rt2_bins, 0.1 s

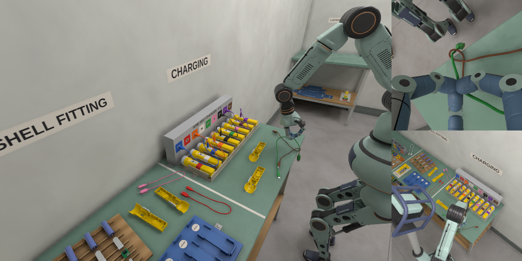R 317 113 78, -34 -15 -93, 85 37 -37, 0, tips 0 -6 133, 7 3 131, -7 2 131. Base. Camera 194 1087 679, 52 -67 -53, -81 -59 -4

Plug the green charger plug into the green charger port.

0 129 127 136 128 128 133 255 128 128 128 128 128 128 128 128 128 128 128 128
